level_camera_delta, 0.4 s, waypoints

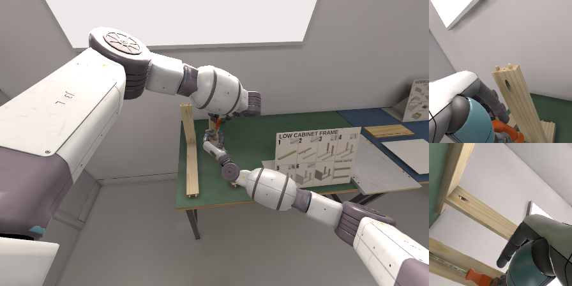R 6 557 619, 19 -14 97, -97 -18 16, 9, tips 21 37 153, 24 78 155, 8 54 93. L 26 511 666, -13 95 27, 86 25 -45, 14, tips 23 -40 153, 34 -75 154, 9 -75 154. Base. Head 2 46. Camera 1538, 0 72 70, 100 0 0

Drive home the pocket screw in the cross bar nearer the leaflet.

R500501501500500500501t500500500i500500501m500499500 L499505500490571522486t501474491i497515495m499513494 B500500500
